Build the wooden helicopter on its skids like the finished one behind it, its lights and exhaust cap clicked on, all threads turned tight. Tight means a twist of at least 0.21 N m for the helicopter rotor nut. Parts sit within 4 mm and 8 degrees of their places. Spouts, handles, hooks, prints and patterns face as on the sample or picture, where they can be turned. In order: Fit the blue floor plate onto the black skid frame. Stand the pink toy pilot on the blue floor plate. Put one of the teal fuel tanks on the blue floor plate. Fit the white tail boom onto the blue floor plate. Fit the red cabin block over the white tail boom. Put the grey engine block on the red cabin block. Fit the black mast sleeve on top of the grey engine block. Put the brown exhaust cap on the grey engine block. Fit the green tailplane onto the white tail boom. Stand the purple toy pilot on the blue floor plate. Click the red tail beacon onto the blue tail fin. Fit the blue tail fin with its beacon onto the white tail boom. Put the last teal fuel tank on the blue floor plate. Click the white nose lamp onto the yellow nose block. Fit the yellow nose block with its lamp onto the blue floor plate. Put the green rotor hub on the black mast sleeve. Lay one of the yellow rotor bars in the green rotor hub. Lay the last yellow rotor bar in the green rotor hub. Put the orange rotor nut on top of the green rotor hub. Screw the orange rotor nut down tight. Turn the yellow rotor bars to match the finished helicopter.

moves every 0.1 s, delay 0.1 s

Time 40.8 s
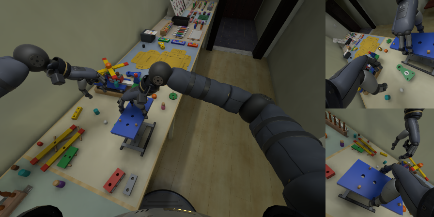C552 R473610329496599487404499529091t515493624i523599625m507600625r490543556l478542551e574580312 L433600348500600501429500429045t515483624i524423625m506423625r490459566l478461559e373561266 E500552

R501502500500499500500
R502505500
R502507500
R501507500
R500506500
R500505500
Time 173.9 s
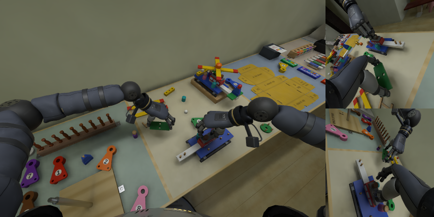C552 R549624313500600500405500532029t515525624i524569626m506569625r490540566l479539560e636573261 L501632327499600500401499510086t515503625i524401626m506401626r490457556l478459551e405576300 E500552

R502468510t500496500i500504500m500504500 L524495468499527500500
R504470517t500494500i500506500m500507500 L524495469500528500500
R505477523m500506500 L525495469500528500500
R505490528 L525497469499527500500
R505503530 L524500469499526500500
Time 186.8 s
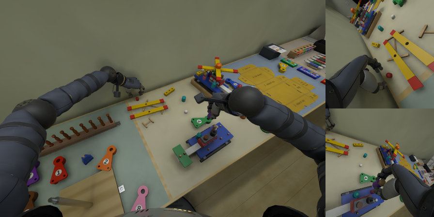C552 R557608326500600500519500598017t515531624i524563625m506563624r490543556l478542551e624587274 L461643390492597523405500468035t515478625i524428625m506428626r490460567l478461559e412579303 E500552

R530518486500508499500
R524532488499507500500
R522540489499506500500
R518543491500505500500
R511543494
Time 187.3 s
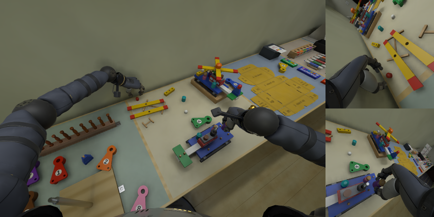C552 R571624320500600500532500595017t515531624i524563625m506563624r490543556l478542551e634583256 L461643390492597523405500468035t515478625i524428625m506428626r490460567l478461559e411579303 E500552

R505536497
R502526499
R500515500
R499507500
hold
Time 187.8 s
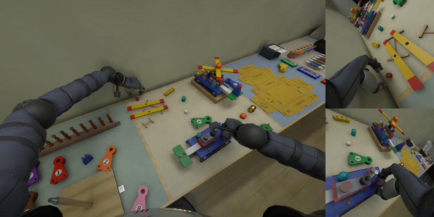C552 R573637319500600500532500595017t515531624i524563625m506563624r490543556l478542551e634586252 L461643390492597523405500468035t515478625i524428625m506428626r490460567l478461559e411579303 E500552

hold
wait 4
R500503500499501499500 L501505498
R500506501498501497500 L501510497
R500508501499500498500 L501515497
R500508500e500500501 L501517498
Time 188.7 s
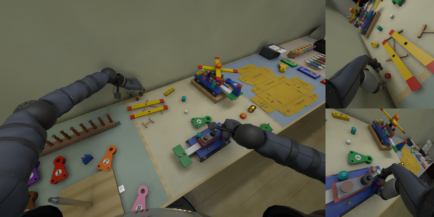C552 R572639319502600498533501594017t515531624i524563625m506563624r490543556l478542551e632588254 L462646389492597523405500468035t515478625i524428625m506428626r490460567l478461559e412581302 E500552

R500508499 L501514498
R501506500 L500509499
R500504500 L499505500
hold
hold
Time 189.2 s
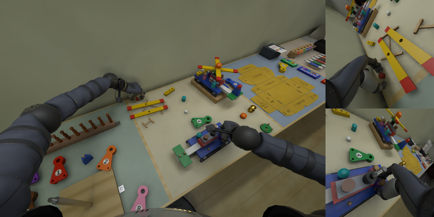C552 R573642319502600499533501595017t515531624i524563625m506563624r490543556l478542551e632588253 L462652388492597523405500468035t515478625i524428625m506428626r490460567l478461559e413583302 E500552

Lt500495500i500504500m500505500
Lt500489500i500511500m500512500
R500500500 Lt500492500i500509500m500508500
Lt501488497i499505499m500506498r500500498l501500499
Lt502474490i498512496m500512494r500500497l501499498
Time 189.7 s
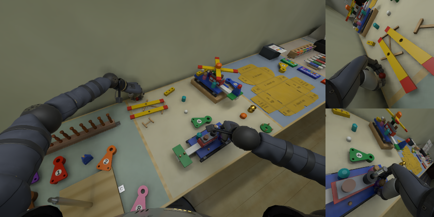C552 R573642319502600499533501595017t515531624i524563625m506563624r490543556l478542551e632588253 L462651388492597523405500468017t515470625i524437625m506437626r490460566l478461559e413583302 E500552

Lt504462481i497518493m499519491r500500497l501500497
Ri498492497 Lt504463480i497521492m499520490r500500497l501500497
Li497521491r500500497l500500498
Lt504466482i498520492r500500497l500500498
Rt502513497i499491498m500496499 Lt502470485i499516494m496516492r500500497l500500498
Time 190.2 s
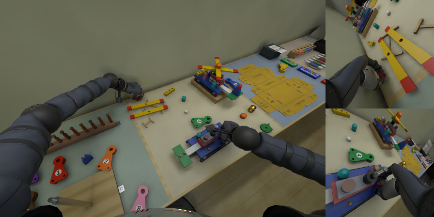C552 R573642319502600499533501595017t515531624i523563625m506563624r490543556l478542551e632588253 L462651388492597523405500468010t517464623i522438625m509439625r490460561l479461555e414583302 E500552

Rt502515495i499490497m500495498 Lt501475489i499513496m496513494l501499498
Rt502511497i499493498m500496499 L500498499t500482493i499509497m497510496r500499497l501499498
Rt500504499i499498499m500499499 L500492499t500487495i499507498m500507497l500499498
Rt500499500i499501500m500501500 L498483497500501500500t500489497i499506498m501506498r500499498
Rt500497500i499502500m500502500 L494474489500503500500t500490497i499507498r500499498l500499499
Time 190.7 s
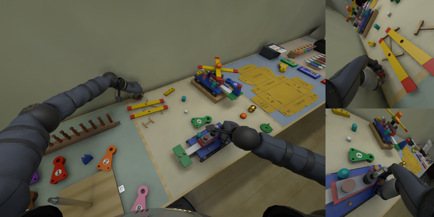C552 R573642319502600499533501595019t515530624i523564625m506564624r490543556l478542551e632588253 L462648388492597524405500469011t516464623i524438625m506439625r490459558l479459552e411581301 E500552

Rt500496500i500503500m500503500 L490467480500505500500t500490497i499506498l500499499
Rt500496500i500504500m500504500 L485465471500507500500m500506497r499499499e463480484
Rt500495500i500505500m500505500r500498504l501499504 L482467464499509500500i499505498r499499499
Ri500504500m500504501r500499503l500499503 L480473459499510500500
R500498500r500498507l501498506 L479478457499511500500t501487495i499506498r500499499
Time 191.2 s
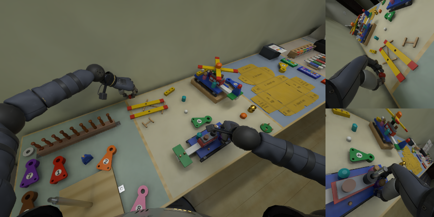C552 R573642319502600499533501595030t515525624i523569625m506569624r490542558l478541553e633588253 L455632374495597525402500480011t516465624i524438625m507439625r490458556l478458551e396573294 E500552

R500491500r500499504l500500503 L478481455499512500500t501484495i499508498m499508497
R500482500t500495500i500504500m500504500r500500504l500500503 L478481455499512499500t501483493i498509497m499509496
R499469502m500504500r500500502l500500502 L478481455499511499500t502481493i498510497m499510496e472486466
R498459505500499500500r500500502 L478482455499511500500t502483493m500509496
R494455513500497501500r500500502 L477489454499512500500t501484494
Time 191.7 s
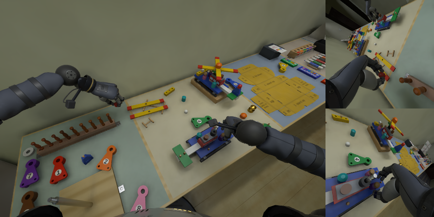C552 R572629321502600499532500595040t515519624i523574625m506574625r490541564l478540558e633585256 L443620347500597525400500503010t516464623i524438625m506440625r490457556l478458551e377566273 E500552

R489457521501495502500m500501500r500500502l501500501 L477497453499512500500m500508496
R487465525501495503500r500499501 L477507454499512500500
R488475525500495503500r500499501 L477514454499512500500t501485495i499509497m500507497
R486492530500494504500 L477516454500512500500t501486495i499508497
R483508535501493504500l500499501e485510519 L477516455500512500500
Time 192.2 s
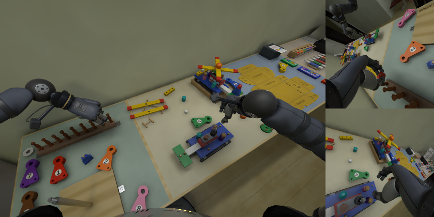C552 R565613334497600499523501597041t515519624i523575625m506575625r490540566l479540559e628586269 L431624322506597525403499525010t516465623i524438625m506440624r490457556l478458551e368561252 E500552

R480517540501492505500e483512519 L478516455499512500500
R479519545501492505500 L478516455499512500500
R478520546501491505500 L479515459499511500500
R478520546502491506500 L482513464499509500500
R478521545502491506500 L488512476499506500500
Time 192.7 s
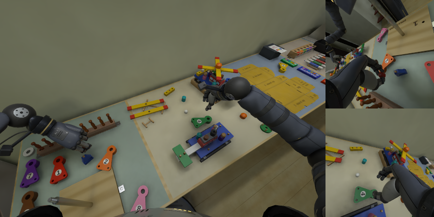C552 R553623357487599499506502600041t515519624i523575625m506575625r490540566l479539560e616594280 L420632299511597522410500544010t516465623i524438625m506440624r490457556l478458551e366553236 E500552

R478521545501491505500 L494512487500503500500
R478521546501491505500 L498508496500501500500
R478520546502492505500 L499503499
R480519543502492505500
R483518537501493505500 L500500499
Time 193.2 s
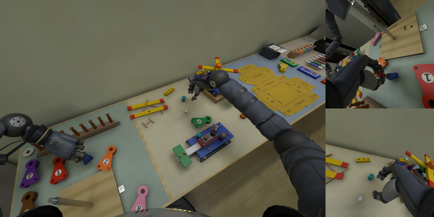C552 R541632379479598497491501600041t515519624i523575625m506575625r490540566l479539560e603597290 L418635295511597522412500547010t516465623i524438625m506440624r490457556l478458551e366553235 E500552

R489517524501496503500
R495516511501498501500
R499512503
R500505501
hold
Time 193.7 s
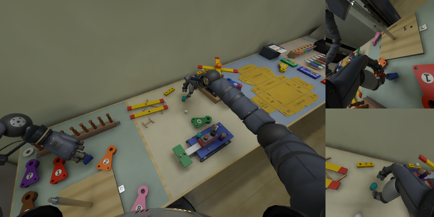C552 R537639388476597496485500599041t515519624i523575625m506575625r490540566l479539560e593597296 L418635295511597522412500547010t516465623i524438625m506440624r490457556l478458551e365553235 E500552

R500501500
hold
hold
hold
L500503501499500500500
L499506501
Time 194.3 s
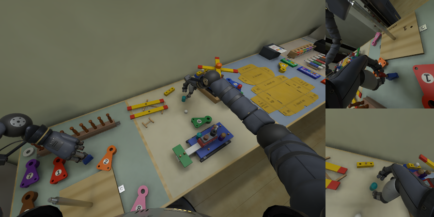C552 R537640388476597496485500599041t515519624i523575625m506575625r490540566l479539560e593597296 L418635295511597522412500547010t516465623i524438625m506440624r490457556l478458551e365553235 E500552

L499507501
L500506500
L500506500t501485494i498509497
L500505500
L500503500
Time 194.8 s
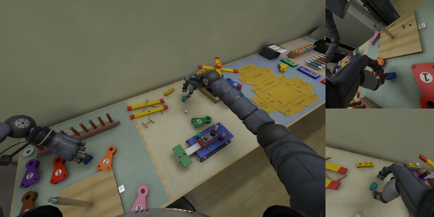C552 R537640388476597496485500599041t515519624i523575625m506575625r490540566l479539560e593597296 L418639295511597521412500547010t516465623i524439625m506440624r490457556l478458551e366554237 E500552

Lt501483494i498510497m500508497
Lt501481493i498511496m500509496
Lt501480492
Lt501485495i498508497m499507497
Lt500495498i499503499m500502499
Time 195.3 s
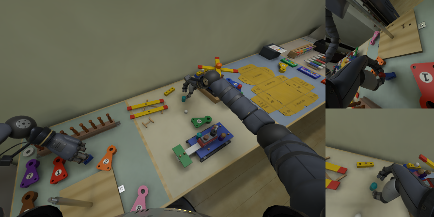C552 R537640388476597496485500599041t515519624i523575625m506575625r490540566l479539560e593597296 L418640295511597521412500547010t516465623i524439625m506440625r490457556l478458551e366554237 E500552

Lt500501500i500499500m500499500
Lt500502500i500498500m500498500
Lt500503500i500497500m500497500
hold
Li500498500
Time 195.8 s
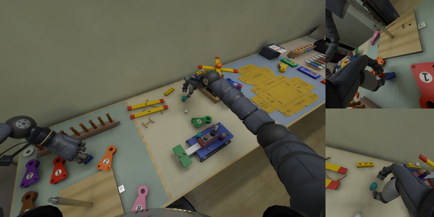C552 R537640388476597496485500599041t515519624i523575625m506575625r490540566l479539560e593597296 L418640295511597521412500547017t516468623i524435625m506436625r490457556l478458551e366554237 E500552

Lt500503500m500498500r500501502l501502502
L501500500499500500500t500503501r500502506l500502505
L501498500496500501500t500503501m500498500r500501505l500501504
L501495501494500503500i500499501r500501503l500501503
L502492502491500505500t500501500r500500502l500500502
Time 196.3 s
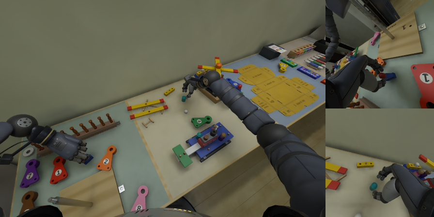C552 R537640388476597496485500599041t515519624i523575625m506575625r490540566l479539560e593597296 L418639295510598517412501547022t515472624i524434625m506434625r490459561l478460555e366555238 E500552

L503490502488500507500r500500502
L502491502489500507500r500500502l501500502
L502494502492500505500r500500502l501500502
L501497501495500502500r500500502
Lr500500502l500500502
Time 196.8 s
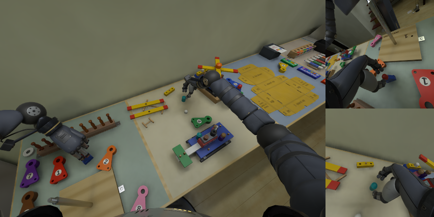C552 R537640388476597496485500599041t515519624i523575625m506575625r490540566l479539560e593597296 L419635295500600500412500547024t515472624i524433626m506434625r490459564l479461558e367559244 E500552

hold
Lt500497501i500505500m500503501r500501501
Li500506500m500504501
Lt500496500i500506500m500505500
Lt500494500i500506500m500506500
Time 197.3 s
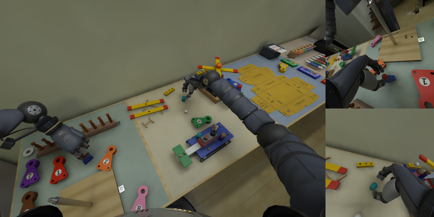C552 R537640388476597496485500599041t515519624i523575625m506575625r490540566l479539560e593597296 L419635296500600499412501547018t515470625i524438626m506436626r490460566l478461560e367560245 E500552

Lt500494500i500505500m500506500
Lm500505500
Lt500496499i500504499m500503499
Lt500498500i500501500
hold
L500503499i500499500
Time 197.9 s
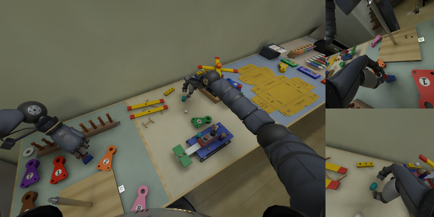C552 R537640388476597496485500599041t515519624i523575625m506575625r490540566l479539560e593597296 L419635296500600499412501547003t516463624i524445626m506444625r490460566l478461560e367560245 E500552

L500506499
L501507500
L500508500
L500510500
L500512499t499500499
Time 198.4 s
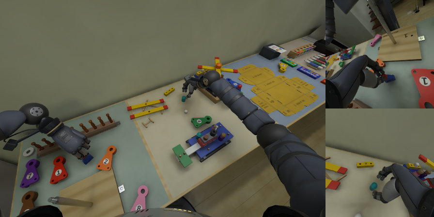C552 R537640388476597496485500599041t515519624i523575625m506575625r490540566l479539560e592597297 L419637296500600500411500546004t516463625i524444625m506443625r490460566l478461560e367560246 E500552

L500514499m500501500
L500516499
L499516500i499501500
Lt500495499i499505498m500504498r500500499l501500499
Lr500500498l501500498
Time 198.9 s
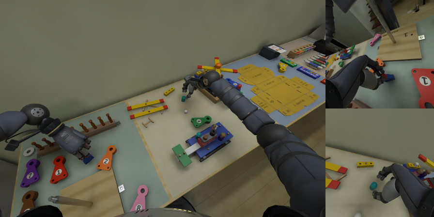C552 R536640388475597496485500599041t515519624i523575625m506575625r490540566l479539560e592598297 L418638296500600500411500546005t515462623i524441626m506442626r490460566l479461560e366561247 E500552

hold
Lr500499498l500500498
hold
L498516499
L499517499
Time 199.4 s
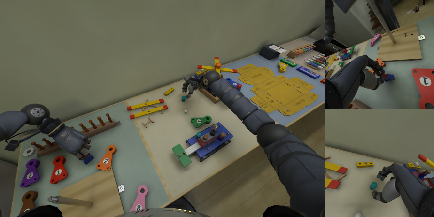C552 R536640388475597496485500599041t515519624i523575625m506575625r490540566l479539560e592598297 L419638296500600500411500547005t515461622i525441626m507441626r490459563l479461557e366561247 E500552

hold
L498517500
hold
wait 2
L497513500
L497509500
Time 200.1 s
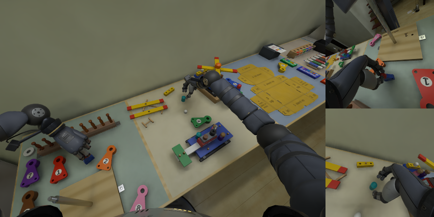C552 R536640388475597496485500599041t515519624i523575625m506575625r490540566l479539560e592598297 L419638296501600500412500547005t515460622i525441626m507440626r490459563l479461557e366561247 E500552

L497506500
L497503499t501498500i498505499m500505498
L498503499t500499500i500502500m500501500
Lt500500499i500499500m500499500
Lt500502500i501497500m500497500
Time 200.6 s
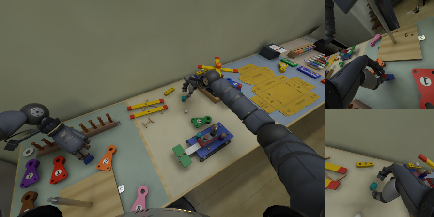C552 R537639388476597496485500599041t515519624i523575625m506575625r490540566l479539560e592597296 L419637296501600500411501547005t514461623i525441626m507440626r490459563l479461557e367561246 E500552

Lt500504500i500496500m500496500
Lt500505501i500496500m500495500
Lt501516501i500488499m500487499r500500501l500500501
Lt501516502i499489499m500487499r500500502l500500502
Lt501511501i499493499m500493499
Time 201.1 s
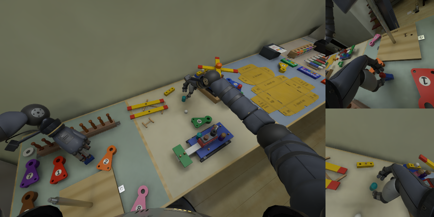C552 R537640388476597496485500599041t515519624i523575625m506575625r490540566l479539560e593597296 L419638295500600499412501547032t515475624i525428625m507427626r490459564l479461558e367561246 E500552

Lm499500500r500500502
Li499501500m500503500r500501501l500500501
Lm500502500
hold
hold
L501500499500503501500
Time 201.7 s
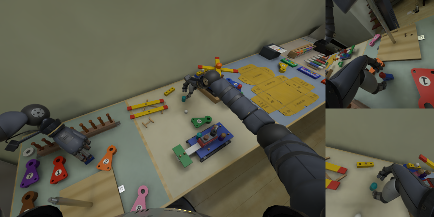C552 R537640388476597496485500599041t515519624i523575625m506575625r490540566l479539560e593597296 L419638295500600499412501547036t515479624i524427625m506427625r490460566l478461559e367561246 E500552

L502501499501505501500
L502503500501504500500
L501505500500502500500
L500504499
hold
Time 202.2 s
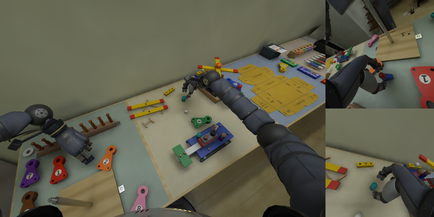C552 R537640388476597496485500599041t515519624i523575625m506575625r490540566l479539560e593597296 L420640295500600500414500552036t515479624i524427625m506427625r490460566l478461559e367562247 E500552

hold
Lt500497500i500504500m500504500
Lt500489500i500511500m500512500
Li500511500
Lt500498500i500502500m500502499
Lt502484495i499508497m499508496r500499498l501500498
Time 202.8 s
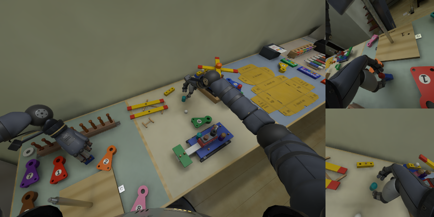C552 R537640388476597496485500599041t515519624i523575625m506575625r490540566l479539560e593597296 L419640295500600500414500551017t515469624i524437625m506438625r490460566l478461559e367562247 E500552

Lt500498500i500502500m500502500r500500501l501500500
Lr500500501
Lt500491497i499504498m500504498r499500500l501500500
Lt503473488i498512495m499511494r500500497l500500498
Lt504465482i497516493m499515491
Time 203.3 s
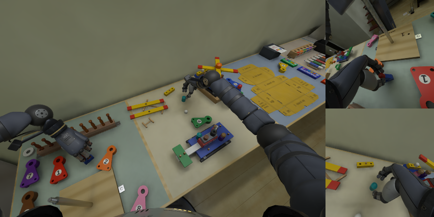C552 R537640388476597496485500599041t515519624i523575625m506575625r490540566l479539560e593597296 L419640295500600500414500551013t515467624i523439625m506439625r490460566l479461559e367562247 E500552

Lm499515492r500500497l500500497
Lt504467482i497518492m500517491r500500497
Lt504469483r500500497l501499498
Lt503471485i498518493m500516492r500500497l501499498
Lt502473487i498516494m498514493r500500497l500499498
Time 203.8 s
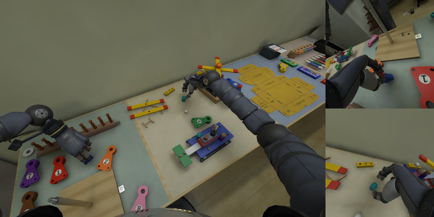C552 R537640388476597496485500599041t515519624i523575625m506575625r490540566l479539560e593597296 L419640295500600500414500551010t517464622i523439624m508439624r490460561l479460555e367562247 E500552

L501499500t501477490i498513495m498512494l500500498
L501492500500501500500t501480492i498512496m499511495r500499498l500500498
L504483500t501481492i499511496m499510495l500499498
L512474500500501500500t501482493r500499498
L522468500500502500500r499499499e500494505
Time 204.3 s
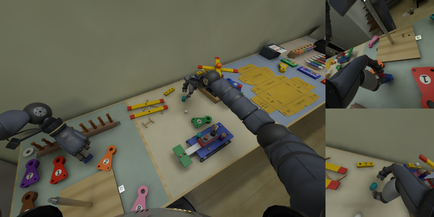C552 R537640388476597496485500599041t515519624i523575625m506575625r490540566l479539560e593597296 L421635295500600500415500552010t516464622i523439625m506439624r490459558l479459552e367561247 E500552

L529468501500503500500t501480492i498512496m500511495l500499499
L534473501499504499500t501477490i498512495r499498499
L541484500499505499500t502473489i497515495m500514494
L548493501499505499500t502473488
L551497501499506499500m500515493
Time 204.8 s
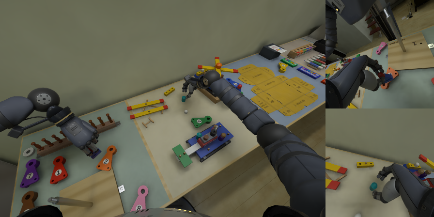C552 R537640388476597496485500599041t515519624i523575625m506575625r490540566l479539560e593597296 L439622296500600499419501558009t516464623i524439625m505439624r490457556l478458551e370564259 E500552

L552497501499506499500t501477490m500514493e520515542
L553497501499506498500t500480492i498513495m500512495e524513543
L553497501499506498500t500483494i498512496m500510496
L552497501500506499500t500485495i499510497m500509496
L552497501500505499500t500486495i499509497
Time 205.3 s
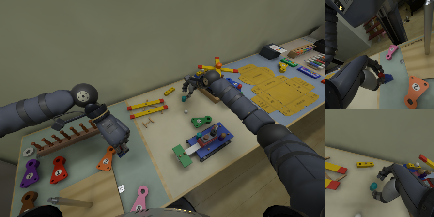C552 R537640388476597496485500599041t515519624i523575625m506575625r490540566l479539560e593597296 L468620297502600497426503567010t515465623i523440625m505440624r490457556l478458551e385572282 E500552

L553497500499505498500t500487496i499507498m501507497
L553497500499506498500t500489496i499506498m501506497e543508536
L552497501500506499500e546504534
L552497501500506499500e548504530
L552497500499506498500t501486495m499507497e550505525
